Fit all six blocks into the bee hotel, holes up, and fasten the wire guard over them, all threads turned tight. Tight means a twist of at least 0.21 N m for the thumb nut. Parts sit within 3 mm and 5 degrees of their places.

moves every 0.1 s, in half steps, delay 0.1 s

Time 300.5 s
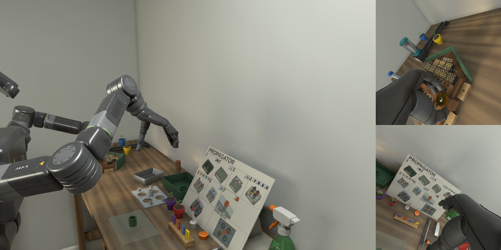C514 R474584505500600500593500537096t515488623i521606624m504606625r487607622l472604602e434572428 L374658676500600500496500400037t515479624i524427626m506427625r490460566l479461560e299587634

Lt500495500i500506500m500505500
Li500506500
Lt500496500i500506500m500505500
Lt500496500i500506500m500505500
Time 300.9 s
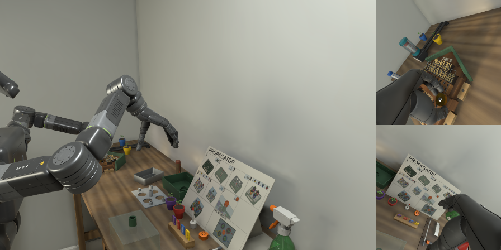C514 R474584505500600500593500537096t515488623i521606624m504606625r487607622l472604602e434572428 L374658676500600500496500400028t515475624i524433626m506432625r490460566l479461560e299587634

Lt500496500i500506500m500505500
Lt500501500i500501500m501505500
Lm501505500
Lt500494498i499506498m500502499
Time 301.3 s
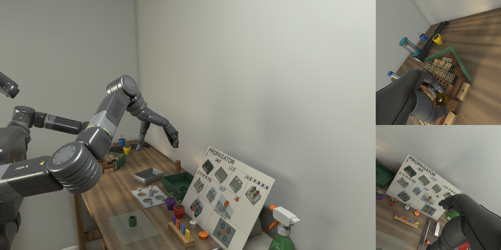C514 R474584505500600500593500537096t515488623i521606624m504606625r487607622l472604602e434572428 L374658676500600500496500400023t515474625i524436626m506437626r490460566l479461560e299587634

Lt501480495i498512497m499507497r500500498l500500498
Lt503470490i497517495m499512494r500500497
Lt502476493i498514496m500510496l501500497
L499496497502504501500i498514495m500510495r500500497
L498498499500524500500t502478493r500500497l501499497
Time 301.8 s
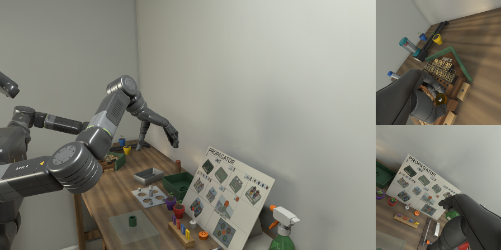C514 R474584505500600500593500537096t515488623i521606624m504606625r487607622l472604602e434572428 L374658676500600500496500400018t515472624i525438626m506438625r490460563l479461557e299587634

L498498499500548500500t502476492
L498496499500562500500t502473490i496515494m499511495r500500497l500500498
L499496497501566498500t501470488i496517494m499512495l500500498
L498498499501568498500t498469487i496518493m500513494r499500497l500500498
